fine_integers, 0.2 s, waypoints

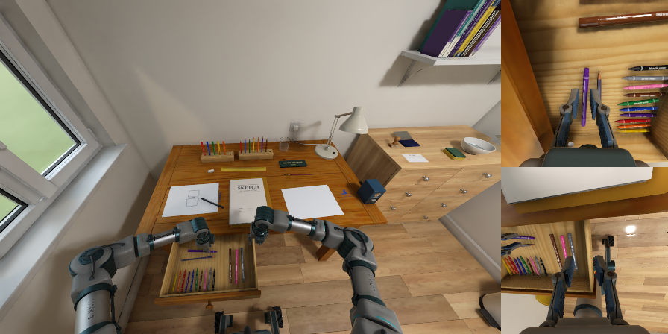R 447 -47 147, 1 14 -99, -6 -99 -14, 36. L 468 187 46, -1 1 -100, -100 9 1, 19. Base. Camera 141 -4 927, 71 -5 -70, -7 -100 0
44747,-4677,14676,-30018,902,-85,3596,46818,18712,4614,21182,-23136,-184,1898,0,0,0

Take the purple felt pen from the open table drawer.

46642,-4742,17228,-29137,1380,-280,3596,46699,18670,2849,21088,-23275,-195,1900,7,-9,0
